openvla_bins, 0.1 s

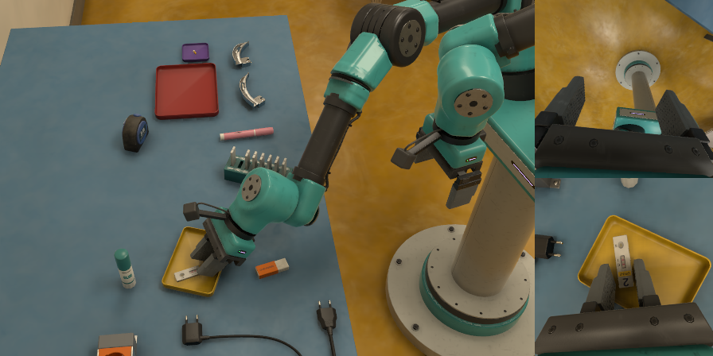R -118 159 1209, -63 68 37, -38 -69 62, 28. L 280 -3 1031, -1 67 74, -35 -70 63, 94. Camera 1030, 1 -67 -74

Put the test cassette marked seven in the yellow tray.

129 125 125 128 128 128 76 128 128 128 128 128 128 255
